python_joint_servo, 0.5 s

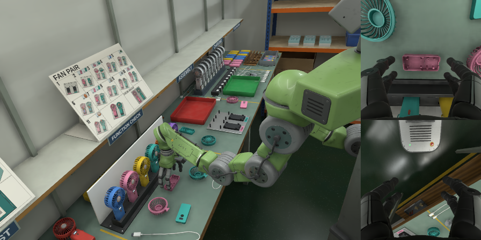R joints -39 -48 91 73 113 156 62, 318 -3 137, 0 0 -100, 0 100 0, 92, tips 18 -54 147, 18 53 146, -18 53 146, -18 -54 146. L joints 23 17 31 57 48 -132 -27, 546 393 42, 0 0 -100, -62 79 0, 108, tips 18 62 147, 18 -62 147, -18 -62 147, -18 62 147. Torso joints 713. Base. Camera -349 684 913, 79 -33 -51, -44 -89 -10
right.servo_j([-0.687, -0.842, 1.586, 1.279, 1.965, 2.731, 1.081])
right.gripper.move(0.092)
right.move_thumb(0.018, -0.054, 0.147)
right.move_index(0.018, 0.053, 0.146)
right.move_middle(-0.018, 0.053, 0.146)
right.move_ring(-0.018, -0.054, 0.146)
left.servo_j([0.396, 0.303, 0.533, 0.988, 0.837, -2.297, -0.463])
left.gripper.move(0.108)
left.move_thumb(0.018, 0.062, 0.147)
left.move_index(0.018, -0.062, 0.147)
left.move_middle(-0.018, -0.062, 0.147)
left.move_ring(-0.018, 0.062, 0.147)
torso.move(0.713)
base.move(0.000, 0.000, 0.000)

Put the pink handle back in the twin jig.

right.move_index(0.018, 0.054, 0.146)
right.move_middle(-0.018, 0.054, 0.146)
left.servo_j([0.400, 0.326, 0.467, 0.970, 0.778, -2.201, -0.529])
left.gripper.move(0.107)
left.move_index(0.018, -0.062, 0.146)
left.move_middle(-0.018, -0.062, 0.146)
left.move_ring(-0.018, 0.062, 0.146)
